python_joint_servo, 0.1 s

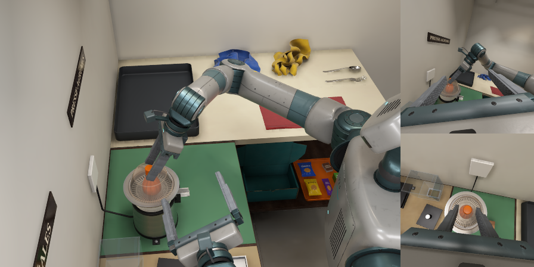R joints 84 41 -65 119 -108 97 57, 628 -167 1042, 43 12 -89, 27 -96 0, 52. L joints 42 11 -1 144 -105 87 31, 475 26 1200, 36 -93 -7, -85 -36 39, 128. Torso joints 664. Camera 386 616 1948, 9 -72 -69, -99 -12 0
right.servo_j([1.463, 0.714, -1.139, 2.071, -1.883, 1.686, 0.989])
right.gripper.move(0.052)
left.servo_j([0.728, 0.187, -0.020, 2.510, -1.835, 1.520, 0.537])
left.gripper.move(0.128)
torso.move(0.664)

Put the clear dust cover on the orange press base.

right.servo_j([1.464, 0.715, -1.138, 2.072, -1.881, 1.687, 0.990])
